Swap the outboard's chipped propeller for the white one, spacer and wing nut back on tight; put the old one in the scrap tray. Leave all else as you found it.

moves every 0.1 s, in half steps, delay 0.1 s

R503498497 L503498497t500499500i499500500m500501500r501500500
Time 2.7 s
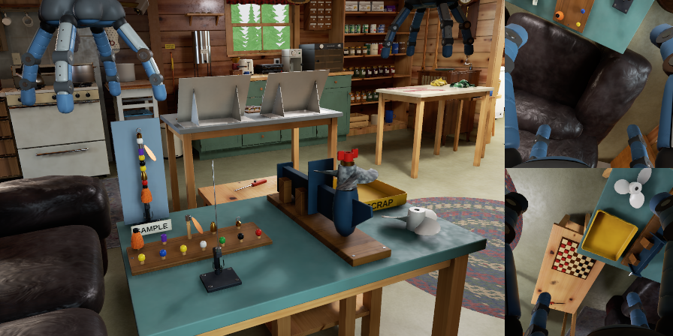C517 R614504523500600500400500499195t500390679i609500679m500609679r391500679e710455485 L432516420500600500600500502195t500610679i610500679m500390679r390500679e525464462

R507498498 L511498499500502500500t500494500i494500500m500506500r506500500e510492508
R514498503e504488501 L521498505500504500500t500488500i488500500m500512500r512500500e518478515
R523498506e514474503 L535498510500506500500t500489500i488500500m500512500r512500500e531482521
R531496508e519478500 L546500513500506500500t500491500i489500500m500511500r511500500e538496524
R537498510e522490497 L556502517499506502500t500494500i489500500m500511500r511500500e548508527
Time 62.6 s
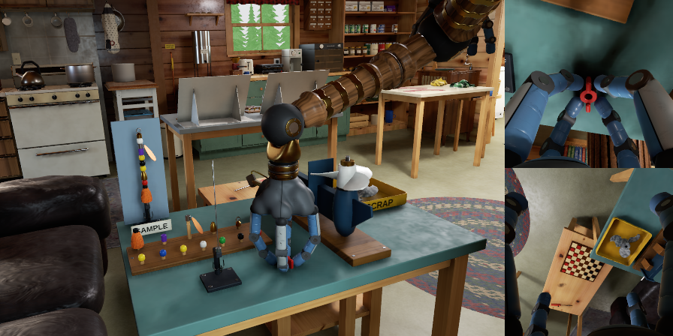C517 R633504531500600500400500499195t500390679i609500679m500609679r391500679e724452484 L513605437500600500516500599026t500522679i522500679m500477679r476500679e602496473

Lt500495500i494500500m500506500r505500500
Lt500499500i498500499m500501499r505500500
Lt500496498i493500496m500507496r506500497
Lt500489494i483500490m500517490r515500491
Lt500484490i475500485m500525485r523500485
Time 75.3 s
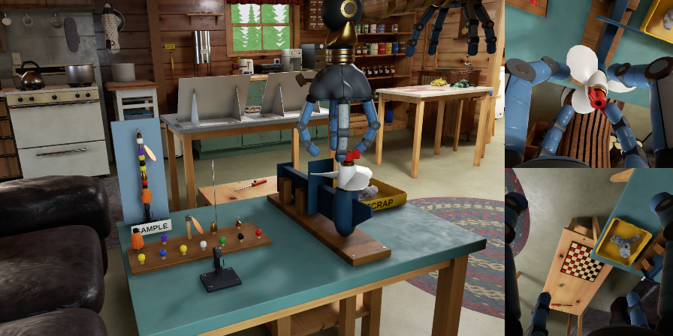C517 R634504531500600500400500499195t500390679i609500679m500609679r391500679e725452484 L544553459500600500504500600074t500547679i547500679m500453679r454505679e645460468

L455500464500484500500r496497501
L448500486500484500500r499496500e446502528
L451500509500484500500r503496499e449494525
L467500529500482500500r507497499e470492515
L488498542499482502500r508500498
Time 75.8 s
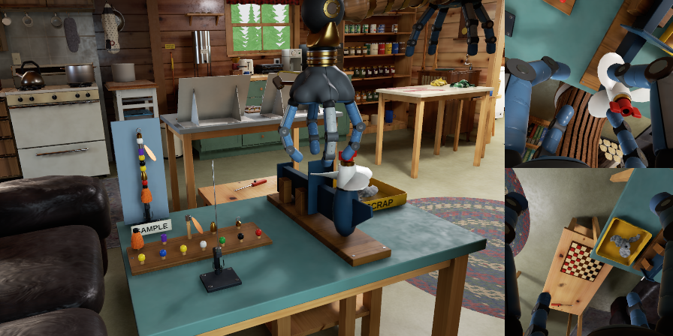C517 R633504531500600500400500499195t500390679i609500679m500609679r391500679e724452484 L532554457501600500487500599074t500547679i547500679m500453679r449495679e632460474

L512498544499482502500r506504499
L536500537502482501500r504504499
L549502517502482501500r498505501
L554500497499484502500r495506502
L545500479499484502500r493505502
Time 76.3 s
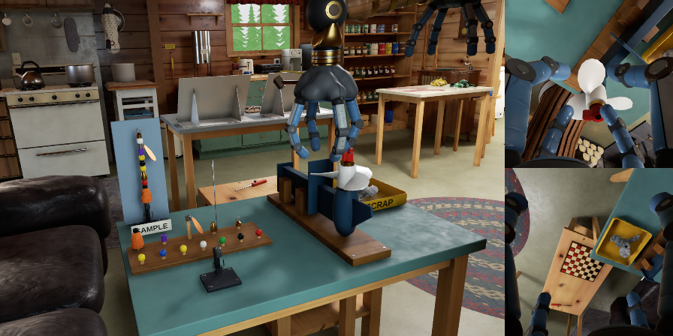C517 R633504531500600500400500499195t500390679i609500679m500609679r391500679e724452484 L541554463500600500471501596074t500547679i547500679m500453679r459500677e641457470

L532500469502488501500r492503502
L518500466500490500500r493500502
L509498473500492500500r494498502
L507498492
L506500506r498496500
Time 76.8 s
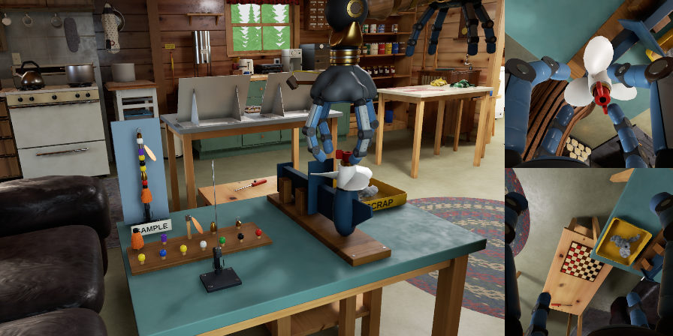C517 R633504531500600500400500499195t500390679i609500679m500609679r391500679e724452484 L546554458500600500463499593074t500547679i547500679m500453679r450504680e646456467

L503500510r500495500
Lr502497499
Lr503499499
hold
L501498498t500498500i497500500m500502500r504500500
L504500499500494500500t500492500i491500500m500508500r508500500
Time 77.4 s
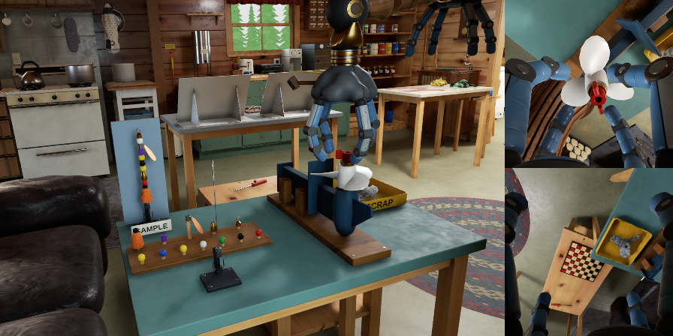C517 R633504531500600500400500499195t500390679i609500679m500609679r391500679e724452484 L546554459500600500463500593074t500547679i547500679m500453679r453500679e646456467

L508502501500488500500t500489500i488500500m500511500r512500500
L509502503500488500500t500488500i487500500m500511500r513500500
L509502503500488500500t500488500i487500500m500512500r513500500
L509502503500488500500t500488500i488500500m500512500r513500500
L509502503500488500500t500495500i494500499m500507500r506500499e505486497
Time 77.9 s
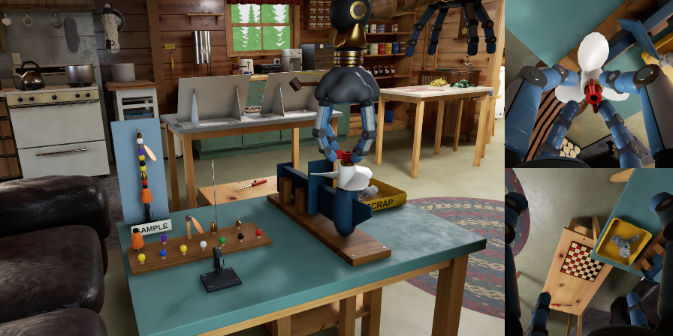C517 R633504531500600500400500499195t500390679i609500679m500609679r391500679e724452484 L548555460500600500452500588040t500529679i529500680m500469679r470500679e648455466

L508502503500486500500t500496500i495500499m500505500r505500499e503488499
L506502502500486500500t500498499i495500498m500503498r504500498
L504500499500488500500t500493497i490500496m500509496r510500496
L503500499500490500500t500499499i498500499m500503499r502500499
L501500498500494500500t500496498i494500497m500507497r506500497
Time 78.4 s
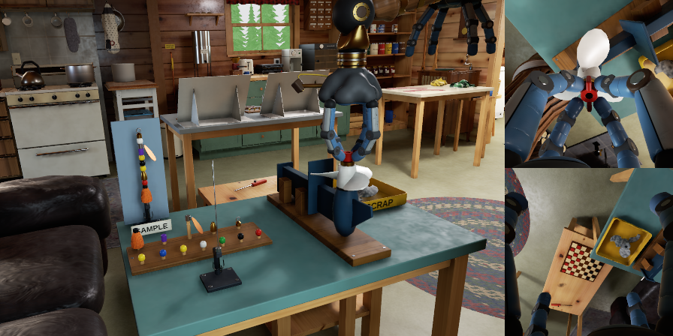C517 R633504531500600500400500499195t500390679i609500679m500609679r391500679e724452484 L550555461500600499442500581024t500522677i520500677m500478676r479500676e649452465

Lt500493497i490500495m500510495r509500495
Lm500511495r510500495
Lt500493496i488500493m500512494r512500494
Lt500492496i486500492m500513493r513500493
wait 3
L501498498500508500500
L501498498500520500500
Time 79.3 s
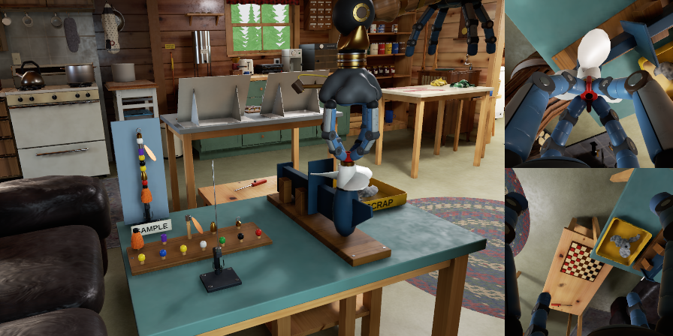C517 R633504531500600500400500499195t500390679i609500679m500609679r391500679e724452484 L550555461500600499442500582018t500519676i519500676m500482675r481500675e649453465

L501498498500532500500
L501498498501540498500
L501498498501544498500t500492495i486501492m501514492r514499492
L501498498502544501500t500490494i483501490m501516491r516499491
L501498498502542501500t500488493i480501488m501519489r519499489
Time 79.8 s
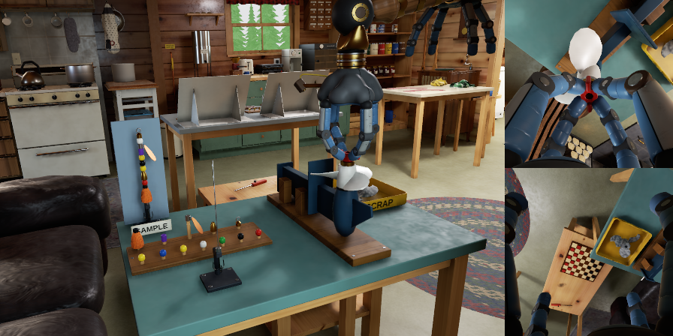C517 R633504531500600500400500499195t500390679i609500679m500609679r391500679e724452484 L550556461500600500473500596018t500519676i519500676m500482675r481500675e650457464

L501496498500542500500t500487492i479501487m501520487r520499487
L501496498500542500500t500492496i486501492m501513493r513499493
L501498498500542500500r514498492e503512497
L501498498500544500500t500490494i484503490m503516490r517497490
L503498499500544500500t500488493i481504489m504519489r520496488
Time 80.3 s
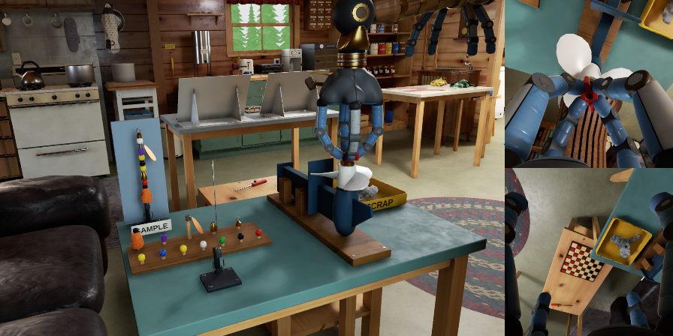C517 R633504531500600500400500499195t500390679i609500679m500609679r391500679e724452484 L550555461500600500514500599018t500519676i518498675m498482675r481502676e651462463

L503498499500542500500t500487492i480504487m505520487r521495487
L501498498500542500500i480505487
L501496498501544498500i480506487m507520487
L501496498500544500500i480508487r520492487
L501496498500538500500i480510488m509520488r520490488
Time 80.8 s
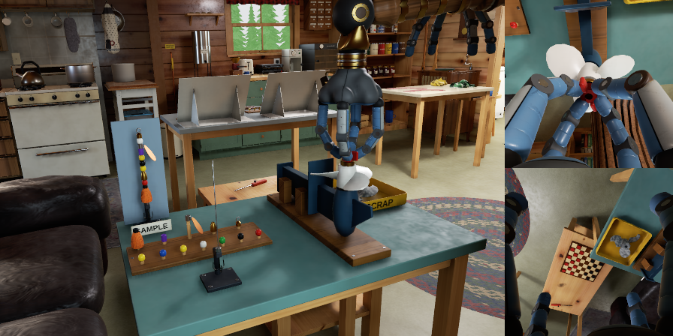C517 R633504531500600500400500499195t500390679i609500679m500609679r391500679e724452484 L550556461500600500553500585017t500519676i518495675m496482675r482505675e653468462

L501496498500532500500i480512488r520488488
L501496498500520500500
Li480513487m511520487r520486487e497496501
Li480515487
Li480516487m512520487r519484487
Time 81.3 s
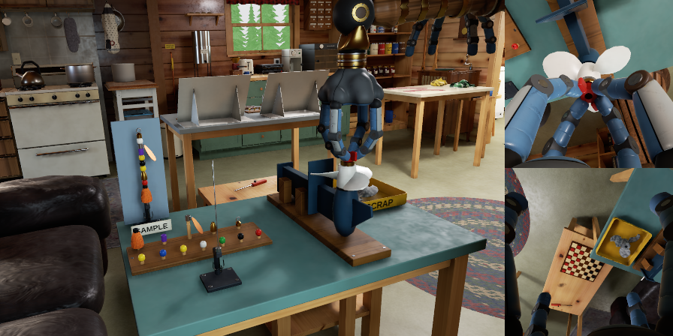C517 R633504531500600500400500499195t500390679i609500679m500609679r391500679e724451484 L550555461500600500567500574017t500518675i518494675m496482675r482505675e653469461

hold
Lt499488493i480517487m512520487r519482487
L501496498500500500500t500491495i483510490m504516491r516490490
L501496498500488500500t500497498i494504497m503506497r505496497
L501496498500474500500t500501500i501500500m500499500r499500500
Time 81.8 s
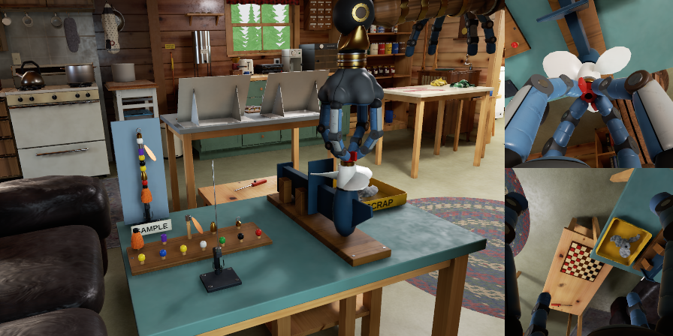C517 R633504531500600500400500499195t500390679i609500679m500609679r391500679e724452484 L550555461500600500563501578018t500519676i518495676m496482675r482505675e653468461

L501496498500468500500t500501500r499500500
L501494498500466500500t500502500i502500500m500498500r498500500
L501494498502466501500t500502500i502500500m500498500r498500500
L499494497502468501500i501500499
L499490497500480500500t500508501i509501501m501492501r491499501
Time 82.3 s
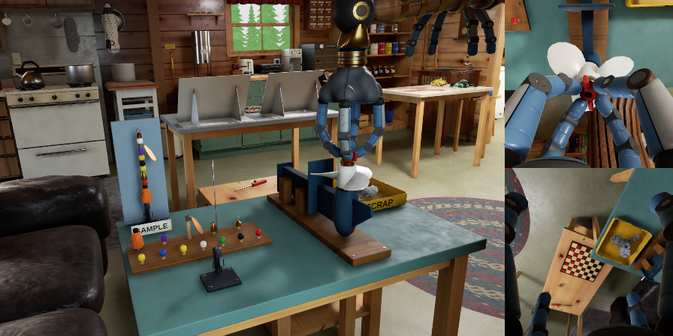C517 R633504531500600500400500499195t500390679i609500679m500609679r391500679e724452484 L550554461500600500535500594024t500522676i522495676m496478676r479505676e652464462

L501484498t500515502i516503502m502484502r484497502
L501472498t500520502i521504502m503480502r479496502
L499458496i516503502m503484502r484497502e497472503
L496442492i509502501e496458505
L491432484t500503501i504501501r496499501e494462506
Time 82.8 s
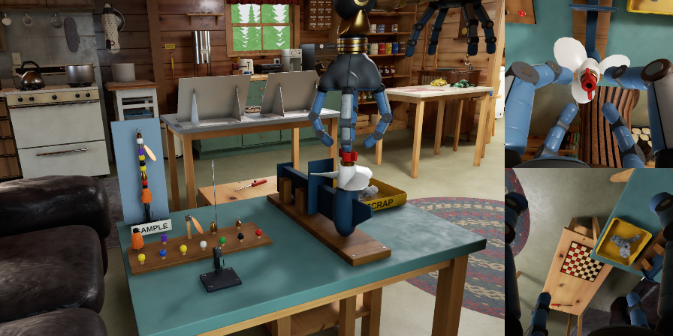C517 R633504531500600500400500499195t500390679i609500679m500609679r391500679e724452484 L550545461500600500532500595066t500543678i543499678m500458678r458501678e652457463

L479430470m500498501r498499501e478466516
L467436453
L458452444m500499500
L455468438
L457476441
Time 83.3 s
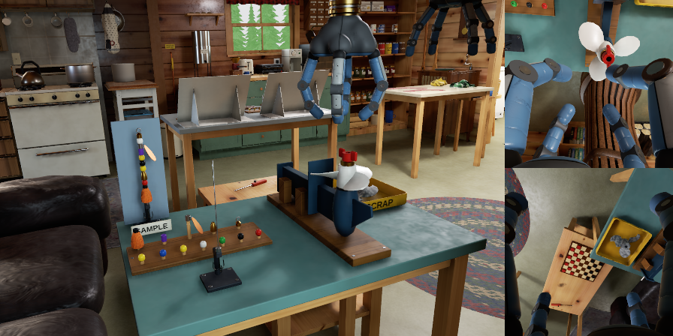C517 R633504531500600500400500499195t500390679i609500679m500609679r391500679e724452484 L541530448500600500532500595069t500545679i544499679m500456679r456500679e642450469

L464480450
L472484459
L479486468
L485488476
L491492484e490494505
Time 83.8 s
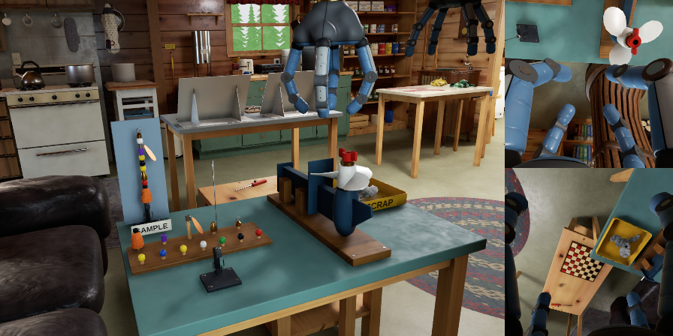C517 R633504531500600500400500499195t500390679i609500679m500609679r391500679e724452484 L533526438500600500532500595069t500545679i544499679m500456679r456500679e630448475

L497496490
hold
hold
hold
L501500498
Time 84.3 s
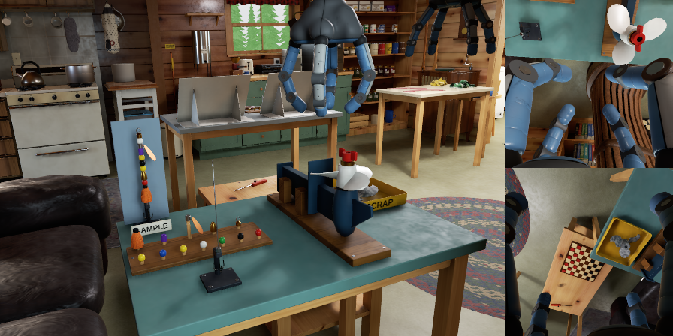C517 R633504531500600500400500499195t500390679i609500679m500609679r391500679e724452484 L533525437500600500532500595069t500545679i544499679m500456679r456500679e629447475

hold
hold
hold
hold
hold
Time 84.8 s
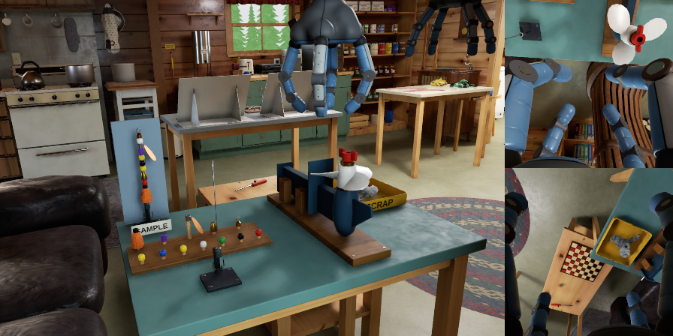C517 R633504531500600500400500499195t500390679i609500679m500609679r391500679e724452484 L533525438500600500532500595069t500545679i544499679m500456679r456500679e629447475

done
